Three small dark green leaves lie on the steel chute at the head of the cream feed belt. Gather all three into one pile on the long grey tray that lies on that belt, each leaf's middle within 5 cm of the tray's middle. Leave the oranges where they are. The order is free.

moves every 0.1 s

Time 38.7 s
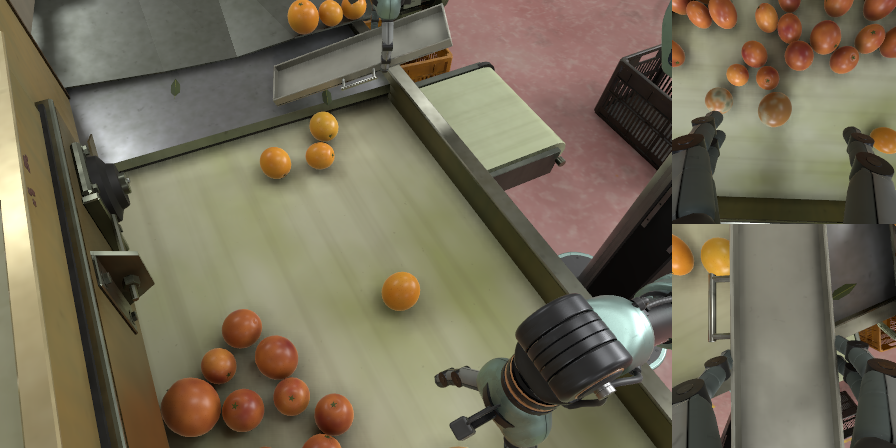C555 R523674492496600508495492600104t500439646i512559647m488560646e593633527 L542665292486599493458500591126t500575645i512426647m488426647e619636327

R459497499500498510500
R455497498500499509500
R451496498500499509500
R449495497500499508500
R448494497500499507500
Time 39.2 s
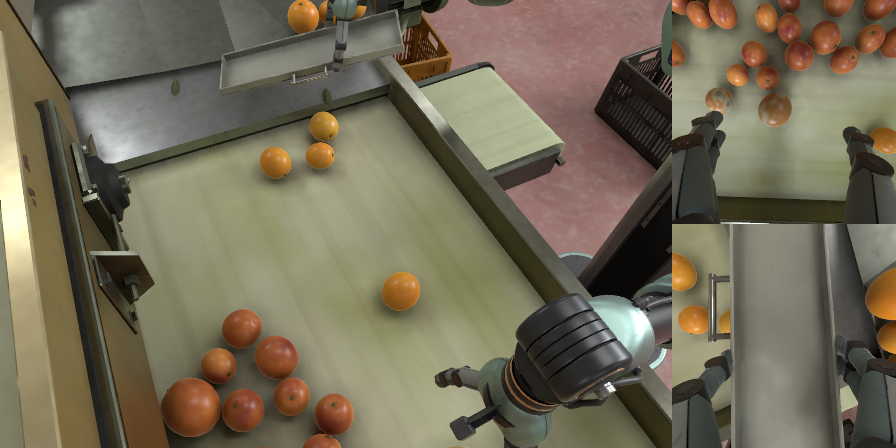C555 R497673491483598507494492600104t500439646i512559647m488560646e581645508 L542665292486599493458500591126t500575645i512426647m488426647e619636327

R449494497500500505500
R450494497500500504500
R454495497500499504500
R458496498501499504500
R466497499501500504500
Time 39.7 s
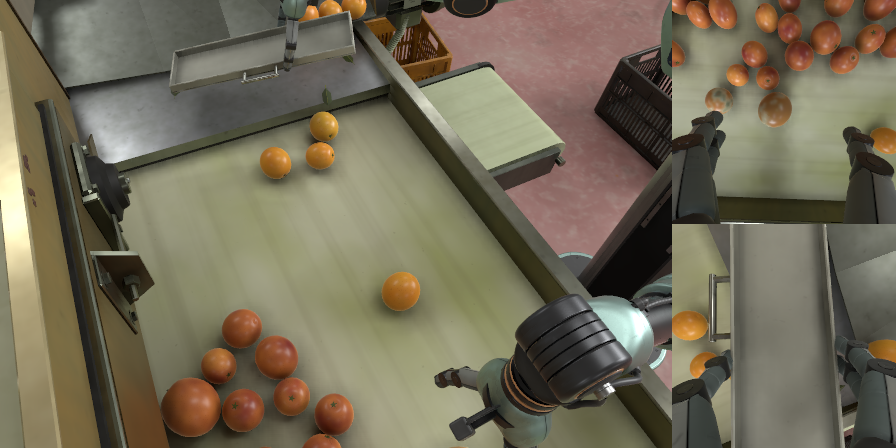C555 R473672490479598506493493599104t500439646i512559647m488560646e564635486 L542665292486599493458500591126t500575645i512426647m488426647e619636327

R474497499
R487498499
hold
hold
R502498501500500502500
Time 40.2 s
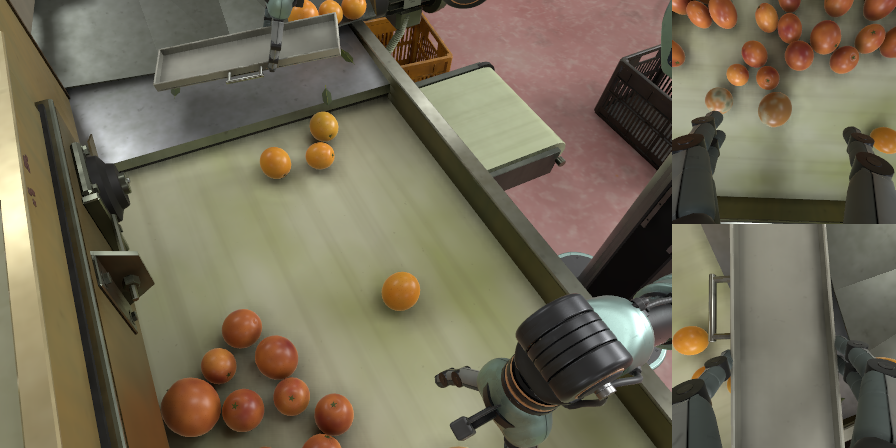C555 R467671489477597506494492599104t500439646i512559647m488560646e560627480 L542665292486599493458500591126t500575645i512426647m488426647e619636327

hold
hold
R503497499
hold
R503500500e499500498 L502501499e499500499
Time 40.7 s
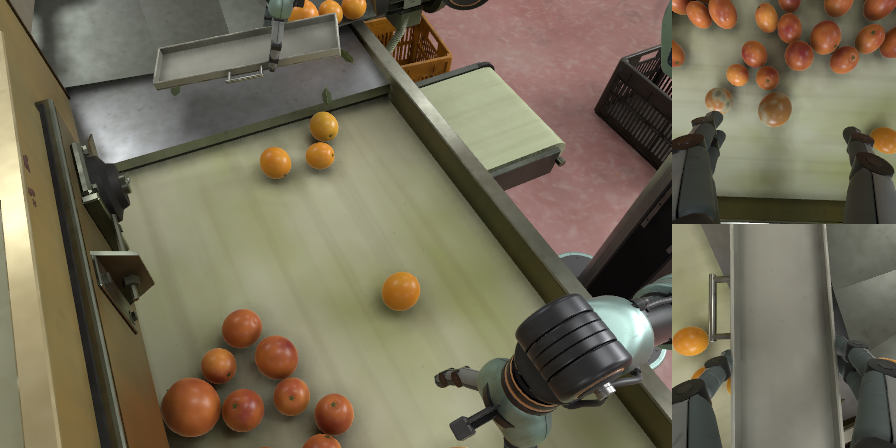C555 R467671489476597506494492599104t500439646i512559647m488560646e560628481 L542665292486599493458500591126t500575645i512426647m488426647e619636327

R502507500e498506497 L502508500e499506499
R502515499e498514497 L502517500e499514500
R502522499e499519497 L502524500e499520500
R502523499e499521498 L502525499e500520500
R502521499e499520498 L502522500e499519500
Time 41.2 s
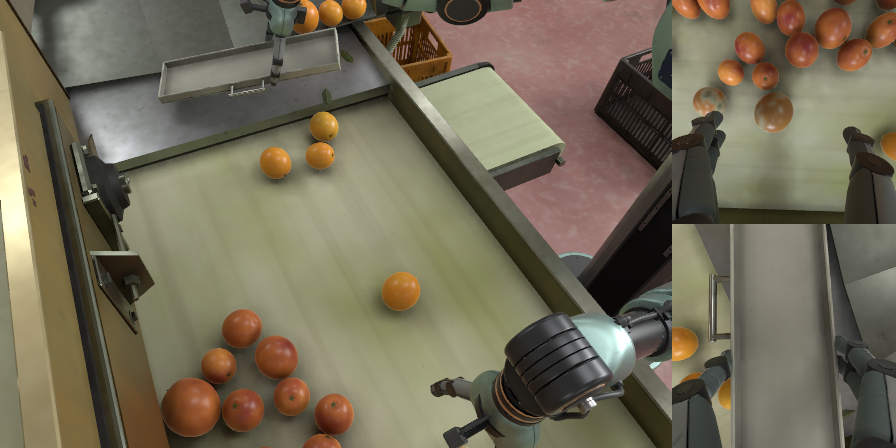C555 R467682489476597506494492599104t500439646i512559647m488560646e560636481 L542676292486599493458500591126t500575645i512426647m488426647e619644327

R502513499e498517498 L502515500e498516499
R503504500e498509498 Le497508499
R503498500
hold
hold
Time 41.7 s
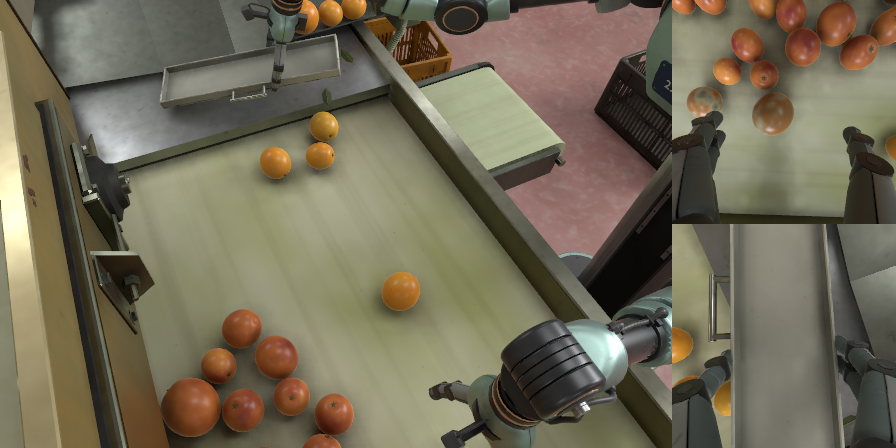C555 R467684489476597506494492599104t500439646i512559647m488560646e560641481 L542678292486599493458500591126t500575645i512426647m488426647e619649327

hold
R500498499500500499500
R498498498
R498500497501500498500
R500503498501500498500
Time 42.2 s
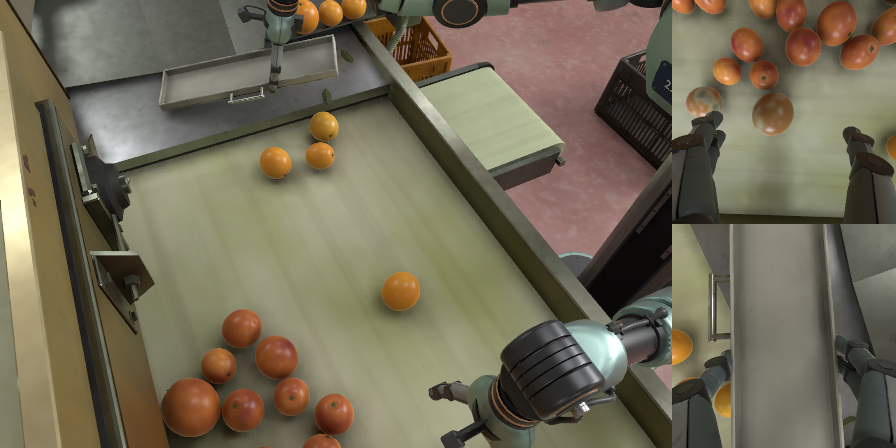C555 R466685489479598507494492599103t500439646i512559647m488560646e558636479 L542678292486599493458500591126t500575645i512426647m488426647e619649327

R501502499
R503501500500500499500
R505497499500500498500
R508492498500500497500
R509490499501500497500
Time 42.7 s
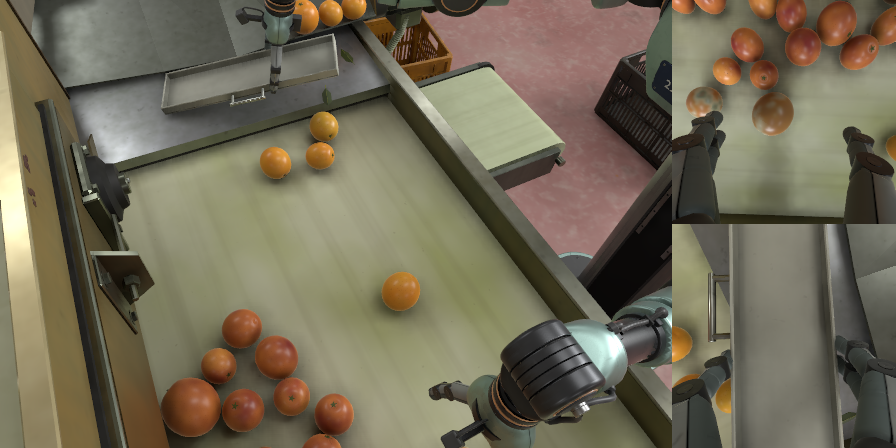C555 R467685489483598507493492599103t500439646i512559647m488560646e557628476 L542679292486599493458500591126t500575645i512426647m488426647e619649327

R510491499501500497500
R510491499500501497500
R511491499500501497500
R511490500500500497500
R513491500501500497500
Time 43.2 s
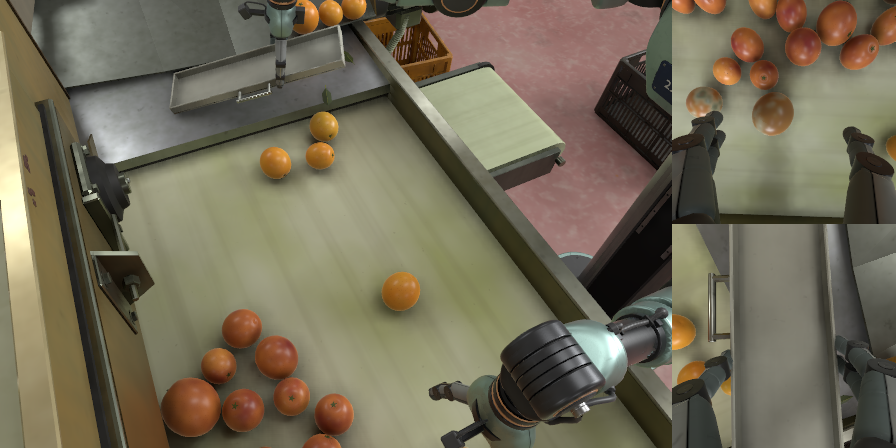C555 R470681489489599507493492599103t500439646i512559647m488560646e557628477 L542679292486599493458500591126t500575645i512426647m488426647e619649327

R515494500500501498500
R518498500
R521499502500500499500
R521499502
R515498501
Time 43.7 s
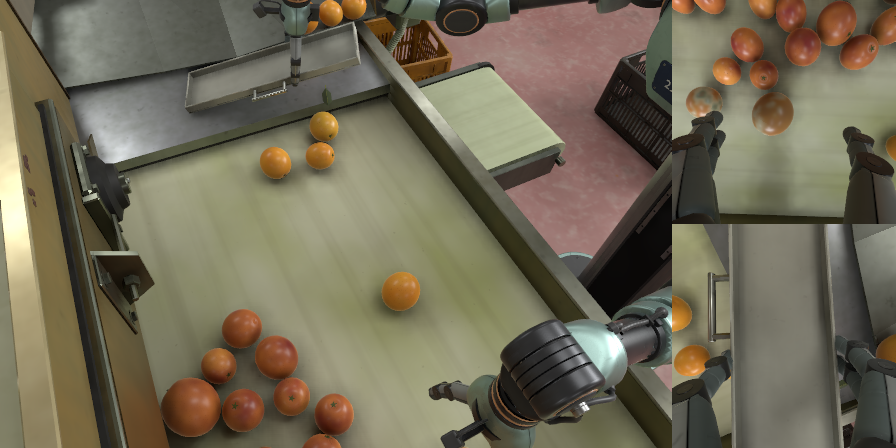C555 R479681489491599508493492599103t500439646i512559647m488560646e561643482 L542678292486599493458500591126t500575645i512426647m488426647e619649327

hold
hold
hold
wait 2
R502498499
R502498498
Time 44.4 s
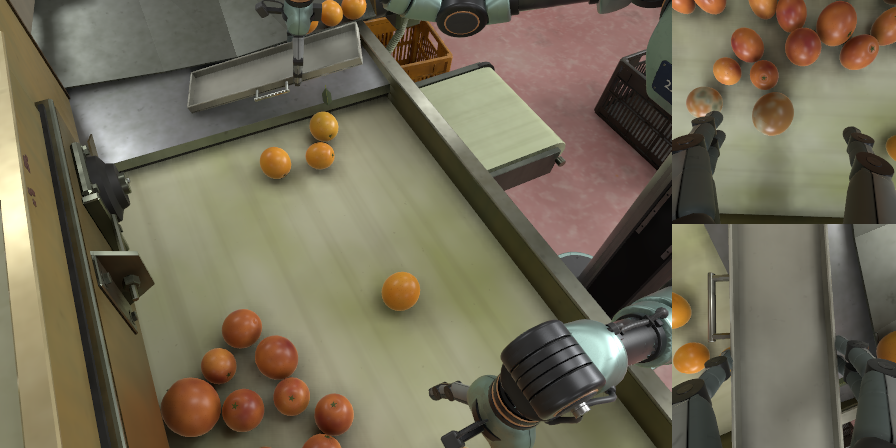C555 R479681490491599508493492599103t500439646i512559647m488560646e562644483 L542678292486599493458500591126t500575645i512426647m488426647e619649327

hold
hold
hold
R512497502
R521497503
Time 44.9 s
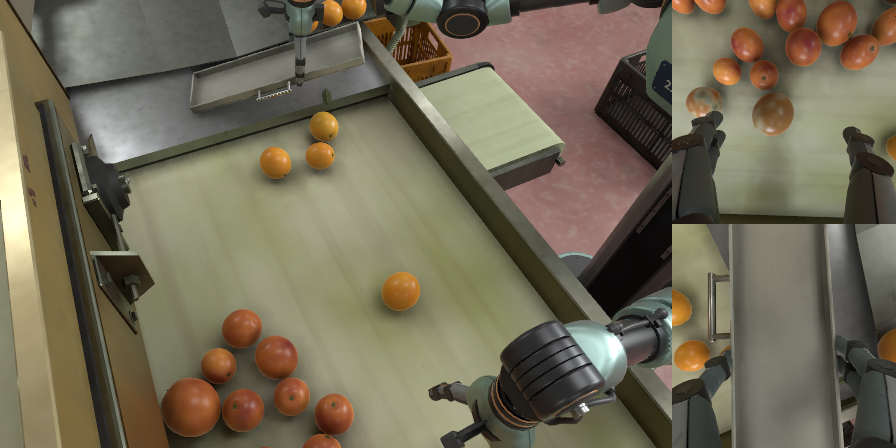C555 R482681489491599508493492599103t500439646i512559647m488560646e562645484 L542679292486599493458500591126t500575645i512426647m488426647e619649327

R527498504
R527500503
R528503503500500501500
R529506503499500503500
R529505503
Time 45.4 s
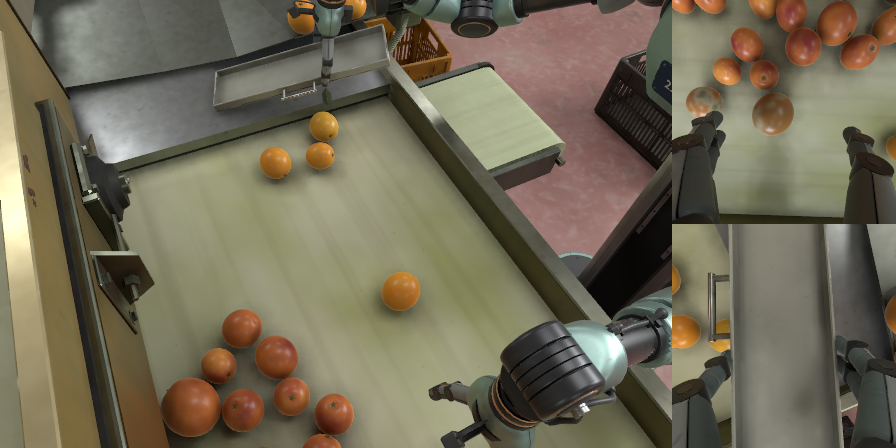C555 R494682491489599508494491599103t500439646i512559647m488560646e573656498 L542679292486599493458500591126t500575645i512426647m488426647e619649327

R527502502
R526499502500500500500
R525497502
R525496502500500499500
R524495502500500498500
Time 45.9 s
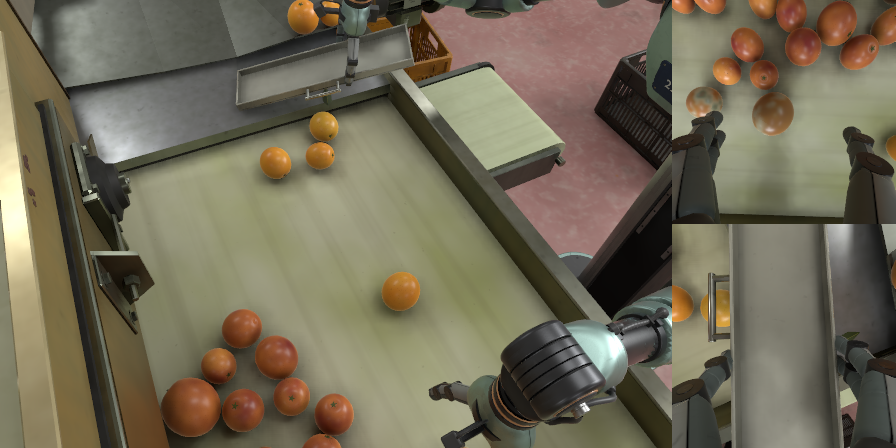C555 R507683492488599508494491599103t500439646i512559647m488560646e583656512 L542679292486599493458500591126t500575645i512426647m488426647e619649327

R524494502500500497500
R524493502500500497500
R524494501500501498500
R524495500500502498500
R524495498500502498500
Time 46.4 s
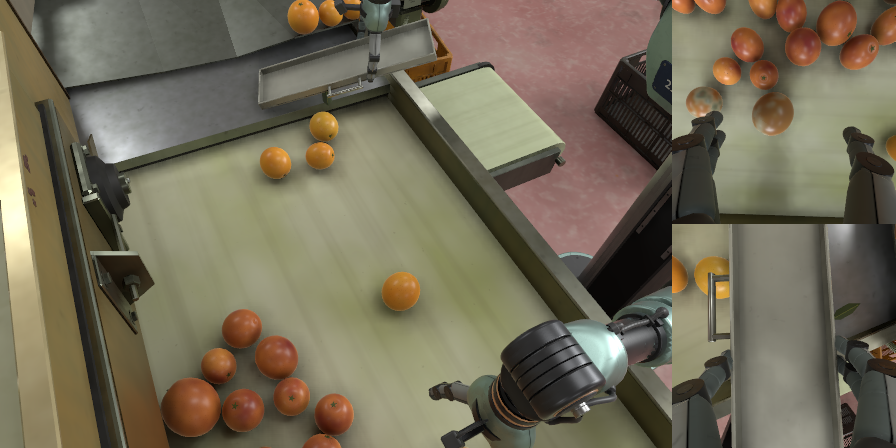C555 R519681493493599508495491599103t500439646i512559647m488560646e589648524 L542678292486599493458500591126t500575645i512426647m488426647e619649327

R523493496500502497500
R522491496500503496500
R522491495499503496500
R521490495500503496500
R521490495500503495500
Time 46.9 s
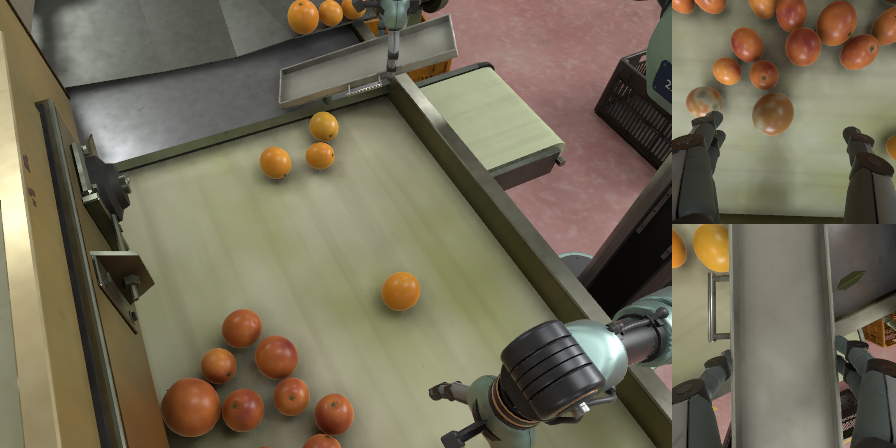C555 R530677490500600508499492600103t500439646i512559647m488560646e592638530 L542679292486599493458500591126t500575645i512426647m488426647e619649327

R521489495500503495500
R519490496500503495500
R513492498
R507496499499501498500
hold
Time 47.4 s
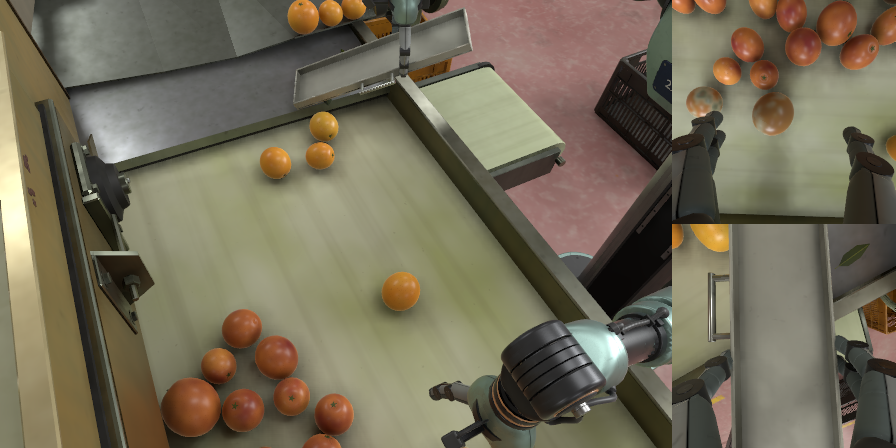C555 R535674488506600508502492600103t500439646i512559647m488560646e593634532 L542678292486599493458500591126t500575645i512426647m488426647e619649327

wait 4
R502499501
hold
hold
hold
R496497500500499504500
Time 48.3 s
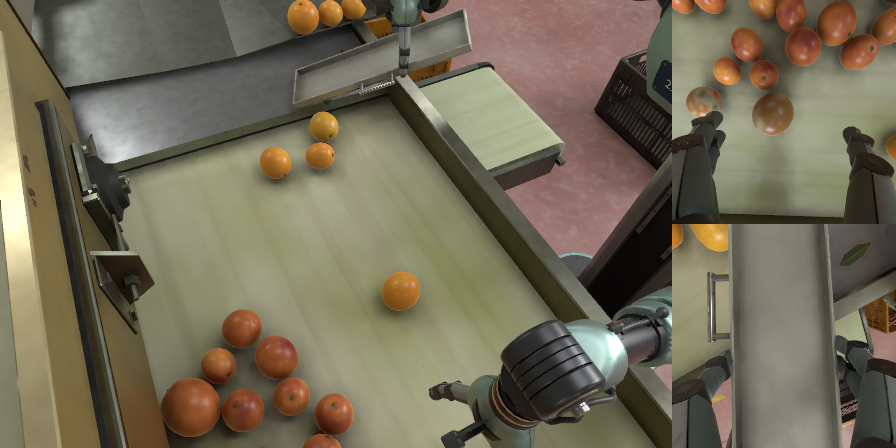C555 R535674488506600507502492600103t500439646i512559647m488560646e593635532 L542679292486599493458500591126t500575645i512426647m488426647e619649327

R489497498500498507500i500461499m500476501
R483497496500498510500
R477498493500497512500
R471500489499495513500
R467503485498493513500
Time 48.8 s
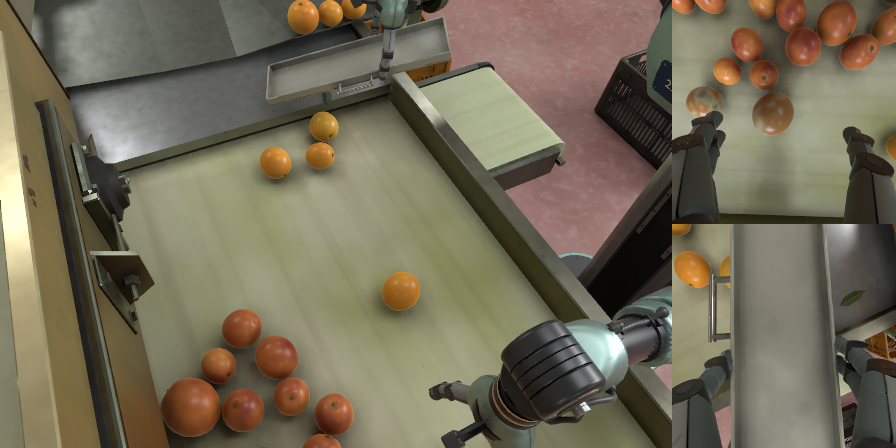C555 R522674485487599506497494600103t500439646i512559647m488559646e590643527 L542678292486599493458500591126t500575645i512426647m488426647e619649327

R467506482497492512500
R470507480497493511500
R477508472497493510500
R483509464498492510500
R489509458498492508500
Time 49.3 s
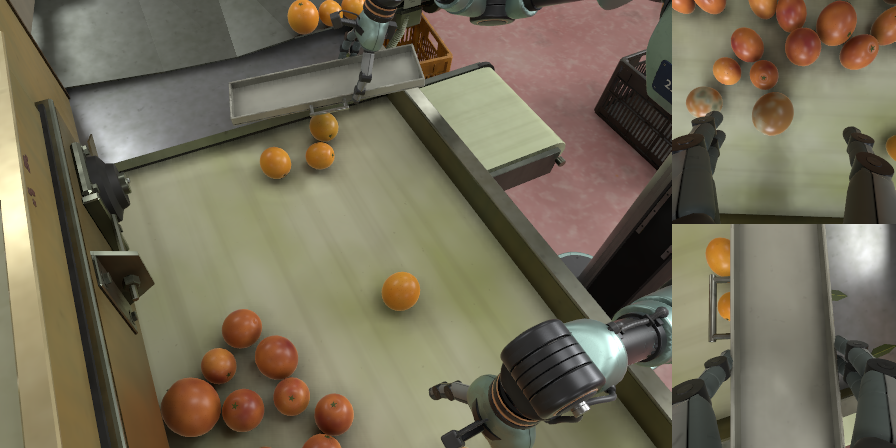C555 R508679471470595499484496599103t500439646i512559647m488559646e585660511 L542679292486599493458500591126t500575645i512426647m488426647e619649327

R493507457498493507500
R495506457498493506500
R497505459498493505500
R499504459498494504500
R501504458498494503500
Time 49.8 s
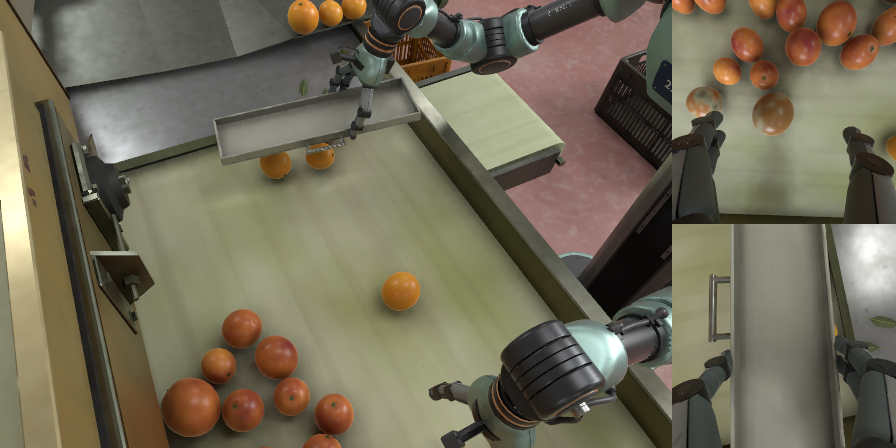C555 R505683451463593492474498596103t500439646i512559647m488559646e583673490 L542679292486599493458500591126t500575645i512426647m488426647e619649327

R503505458498494503500
R506506459498495502500
R508508458499495502500
R510510459499495501500
R511513460499495501500
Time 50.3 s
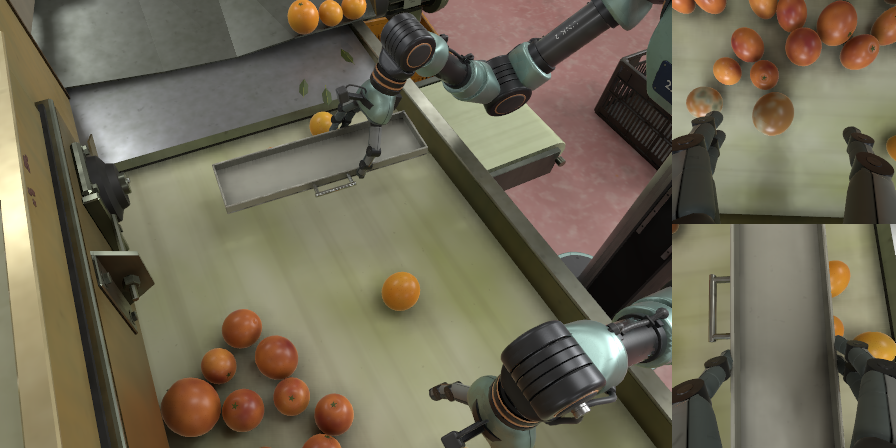C555 R507687430462591486465499594103t500439646i512559647m488559646e587681468 L542679292486599493458500591126t500575645i512426647m488426647e619649327

R511516463499495501500
R511521467500496501500
R511525472500497500500
R509528479500498500500
R507530486500498500500
